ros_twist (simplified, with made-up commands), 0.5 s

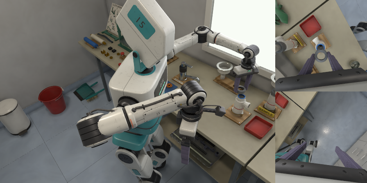R 336 -286 431, 0 0 -100, 0 -100 0, 128. L 528 340 206, -1 0 -100, -83 -56 0, 54. Base. Camera 400 -758 1133, -34 66 -67, 93 36 -11

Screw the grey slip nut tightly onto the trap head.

right_twist: {linear: {x: 0.000, y: 0.000, z: 0.000}, angular: {x: 0.00, y: 0.00, z: 0.00}}
right_gripper: {position: 0.128}
left_twist: {linear: {x: 0.023, y: -0.037, z: -0.012}, angular: {x: 0.00, y: -0.01, z: 0.25}}
left_gripper: {position: 0.050}
cmd_vel: {linear: {x: 0.000, y: 0.000}, angular: {z: 0.000}}
